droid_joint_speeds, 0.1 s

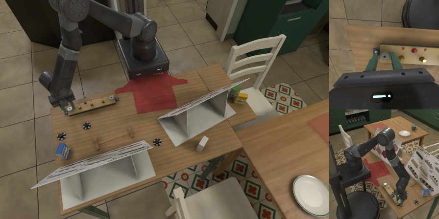R joints 62 58 84 0 38 110, 247 -493 838, 0 0 -100, -15 99 0, 36. Torso joints 528. Base. Camera 967 -253 1770, -49 23 -84, 36 93 4

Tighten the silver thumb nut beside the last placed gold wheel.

[-0.04, 0.02, -0.02, -0.06, 0.01, -1.95, 0.67, 0.000, 0.000, 0.000, 0.00]
